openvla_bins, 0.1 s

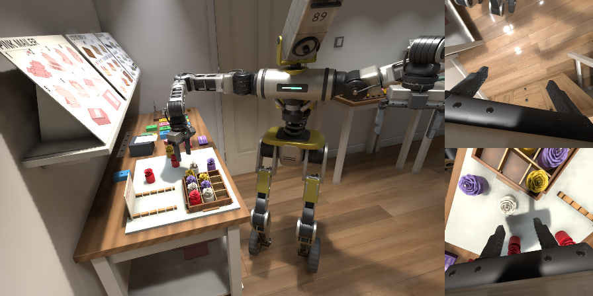R -167 31 1014, 7 89 46, -52 43 -74, 54. L 499 -47 650, 7 88 46, 92 12 -37, 110. Base. Camera 597, -7 -88 -46

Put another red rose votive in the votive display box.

118 124 141 128 128 128 126 128 128 128 128 128 128 255 128 128 128
